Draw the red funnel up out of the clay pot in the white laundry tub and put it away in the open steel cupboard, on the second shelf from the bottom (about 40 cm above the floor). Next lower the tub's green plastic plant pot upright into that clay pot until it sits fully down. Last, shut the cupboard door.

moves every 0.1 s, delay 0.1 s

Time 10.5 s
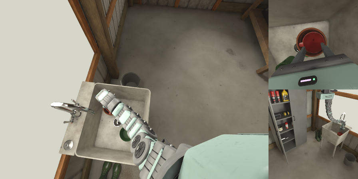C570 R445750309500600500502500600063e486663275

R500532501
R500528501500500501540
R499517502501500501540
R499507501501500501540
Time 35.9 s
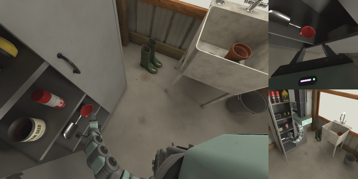C570 R427704273469574559507440580069e491651192

R529466479495509489500
R519479485496506492500
R507491495
R502499500
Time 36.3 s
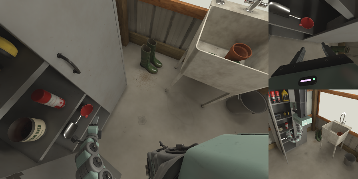C570 R438691265485582556508445583069e489642187

hold
hold
R500498500
R500494500e499493499
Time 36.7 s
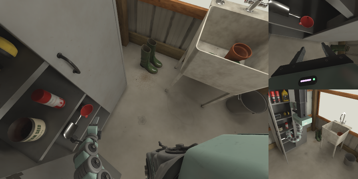C570 R439691265486582555507445583069e488642187

R500489499e500488499
R500485500e500484500
R500481500e500482500
R500477500e499480500
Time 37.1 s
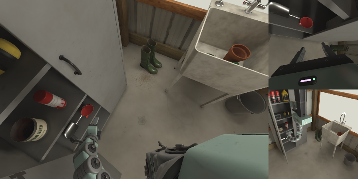C570 R439690265487582555507445583069e487642187

R500476500e498479500
R500479500e499480500
R500481500e500481500
R500482500e500481500
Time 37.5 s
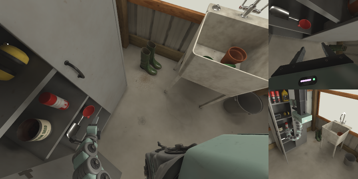C570 R439689265486582555507445583069e487641187

R500481500e500481500
R500481500e500481500
R500481500e500481500
R500482500e500481500
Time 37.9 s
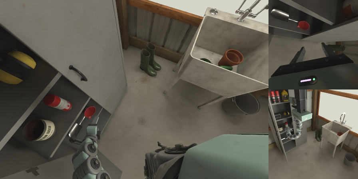C570 R439688265487582555507445583069e487641187

R500481500e500481500
R500481500e500481500
R500481500e500481500
R500481500e500481500
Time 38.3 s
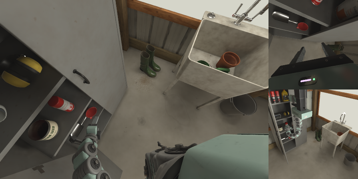C570 R439688265487582555507445583069e487641187

R500481500e500481500
R500482500e500482500
R500483500e501483500
R500483500e500483500
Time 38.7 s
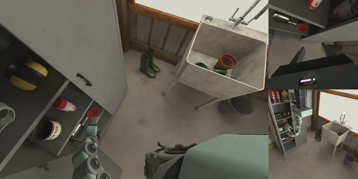C570 R439688265487582555507445583069e487641187

R500483500e500482500
R500481500e500481500
R500481500e500481500
R500482500e500482500
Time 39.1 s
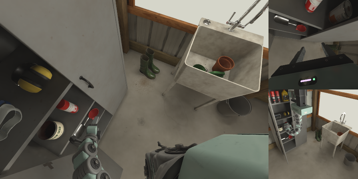C570 R439689265487582555507445583069e487641187

R500482500e500482500
R500482500e500482500
R500483500e500482500
R500483500e500482500
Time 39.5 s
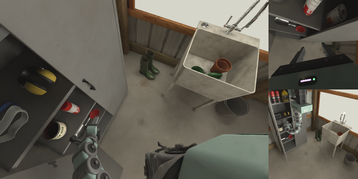C570 R439689265487582555507445583069e487641187

R500482500e500482500
R500483500e501482500
R500486500e502483501
R500491500e502487501
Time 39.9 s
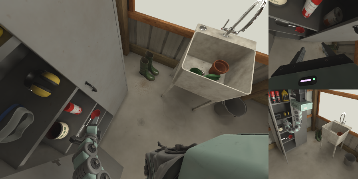C570 R439689265487582555507445583069e487641187

R501496500
hold
R500499500
hold
